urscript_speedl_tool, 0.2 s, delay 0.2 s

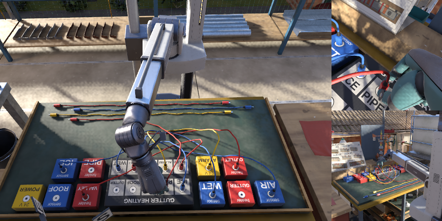R -5 771 313, 29 95 13, 28 4 -96, 0, tips 16 39 122, 17 61 122, 7 32 71, -8 29 64, -17 31 57. Base. Camera 849, 0 77 64, 100 0 0

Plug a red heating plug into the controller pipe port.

speedl(in_tool([-0.009, -0.003, 0.019, -0.13, -0.03, -0.02]), a=5)
rq_move(254)
set_thumb([0.000, 0.000, 0.000])
set_index([0.000, 0.000, 0.000])
set_middle([0.000, 0.000, -0.006])
set_ring([0.000, 0.000, 0.000])
set_little([0.000, 0.000, 0.000])
set_base([0.000, 0.000, 0.00])
